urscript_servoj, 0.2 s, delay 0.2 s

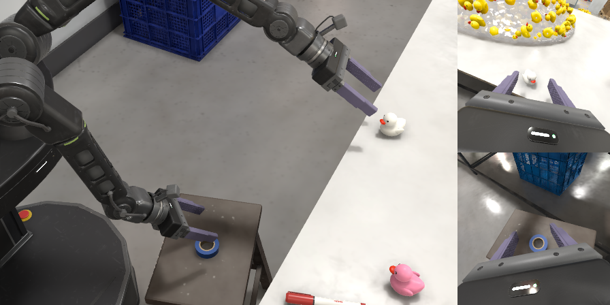R joints -46 80 -15 100 -14 -32 4, 488 225 570, 45 56 -69, 78 -62 0, 80. L joints 29 38 6 73 -14 9 -12, 762 508 870, 79 17 -58, 21 -98 0, 74. Torso joints 429. Camera 941 -417 1623, -35 60 -72, 87 49 -2
servoj([-0.7995, 1.3959, -0.2607, 1.7376, -0.2377, -0.5597, 0.0775]) # right
rq_move(70) # right
servoj([0.4980, 0.6636, 0.0972, 1.2707, -0.2373, 0.1495, -0.2128]) # left
rq_move(83) # left
set_torso([0.429])

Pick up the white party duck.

servoj([0.5020, 0.6810, 0.1014, 1.2503, -0.2376, 0.1535, -0.2168]) # left
